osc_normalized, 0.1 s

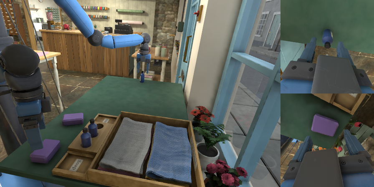R 360 -335 865, 0 0 -100, 56 -83 0, 86. L 553 453 864, 0 0 -100, -100 1 0, 57. Base. Camera 706 -673 1189, -13 91 -40, 98 17 6

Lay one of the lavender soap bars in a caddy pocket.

[0.002, 0.005, -0.007, 0.000, 0.000, 0.105, -0.83, 0.002, -0.001, -0.014, 0.000, 0.000, 0.000, -0.20, 0.000, 0.000, 0.000]
